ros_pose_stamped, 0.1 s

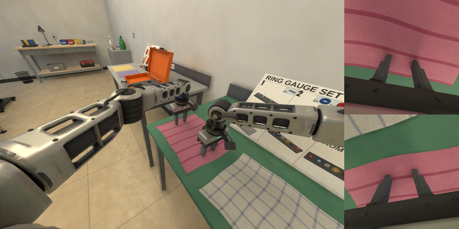R 461 -29 13, 0 0 -100, -72 69 0, 44. L 616 134 13, 0 0 -100, -72 69 0, 42. Base. Camera 122 26 430, 77 24 -59, 30 -95 0
right_pose: {position: {x: 0.4611, y: -0.0285, z: 0.0134}, orientation: {x: -0.392, y: 0.920, z: 0.000, w: 0.002}}
right_gripper: {position: 0.0444}
left_pose: {position: {x: 0.6162, y: 0.1336, z: 0.0134}, orientation: {x: -0.392, y: 0.920, z: -0.001, w: 0.001}}
left_gripper: {position: 0.0421}
base: {forward: 0.0000, left: 0.0000, turn_left: 0.000}

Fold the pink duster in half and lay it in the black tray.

right_pose: {position: {x: 0.4613, y: -0.0285, z: 0.0103}, orientation: {x: -0.393, y: 0.920, z: 0.001, w: 0.002}}
right_gripper: {position: 0.0364}
left_pose: {position: {x: 0.6162, y: 0.1336, z: 0.0104}, orientation: {x: -0.392, y: 0.920, z: -0.002, w: 0.001}}
left_gripper: {position: 0.0381}
base: {forward: -0.0003, left: 0.0000, turn_left: 0.000}
